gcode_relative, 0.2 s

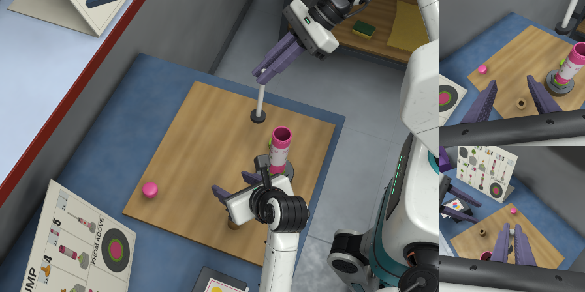R 478 -75 389, 51 48 -72, 69 -72 1, 11. L 470 109 227, 54 -45 -71, -64 -77 0, 64. Base. Camera 302 650 1239, 19 -52 -84, -93 -36 1

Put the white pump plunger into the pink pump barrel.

T1 G91 G1 X-35.3 Y9.6 Z16.8 A-0.1 B0.0 C2.4 S7.1
